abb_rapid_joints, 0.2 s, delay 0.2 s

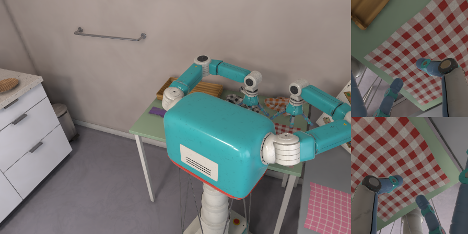R joints 79 51 -64 108 91 -95 -128, 432 -171 166, 0 -1 -100, -93 -35 0, 30, tips 0 -21 123, 94 0 111, 0 22 124, -96 0 108. L joints 92 33 -73 106 95 -89 -68, 376 36 170, -1 0 -100, 94 35 -1, 30, tips 0 22 123, 96 0 108, 0 -22 123, -94 0 110. Torso joints 426. Base. Camera -696 -468 1095, 55 55 -62, 65 -75 -9
T_ROB_R: MoveAbsJ [79.1,51.0,-64.3,108.0,90.7,-94.8,-128.1], vmax, fine, tool0;
T_ROB_R: g_MoveTo 30.0;
T_ROB_R: Set_thumb [0.0,-21.4,123.5];
T_ROB_R: Set_index [94.0,0.0,110.5];
T_ROB_R: Set_middle [0.0,22.0,123.7];
T_ROB_R: Set_ring [-95.9,0.0,108.3];
T_ROB_L: MoveAbsJ [91.9,32.6,-73.4,105.8,95.0,-88.7,-67.9], vmax, fine, tool0;
T_ROB_L: g_MoveTo 30.4;
T_ROB_L: Set_thumb [0.0,21.7,123.2];
T_ROB_L: Set_index [96.0,0.0,108.3];
T_ROB_L: Set_middle [0.0,-22.0,123.0];
T_ROB_L: Set_ring [-94.3,0.0,110.3];
Set_torso [425.9];
Set_base [0.0,0.0,0.0];

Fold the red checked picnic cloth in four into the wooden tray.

T_ROB_R: MoveAbsJ [78.0,50.9,-64.8,108.3,89.5,-94.0,-128.1], vmax, fine, tool0;
T_ROB_R: g_MoveTo 30.1;
T_ROB_R: Set_index [96.8,0.0,107.8];
T_ROB_R: Set_middle [0.0,22.6,123.8];
T_ROB_R: Set_ring [-96.0,0.0,108.2];
T_ROB_L: MoveAbsJ [91.0,32.2,-74.1,105.8,93.7,-88.1,-67.8], vmax, fine, tool0;
T_ROB_L: g_MoveTo 30.6;
T_ROB_L: Set_thumb [0.0,21.6,123.2];
T_ROB_L: Set_index [96.0,0.0,108.2];
T_ROB_L: Set_middle [0.0,-22.3,123.0];
T_ROB_L: Set_ring [-97.1,0.0,107.5];
Set_base [-3.8,-0.1,0.1];
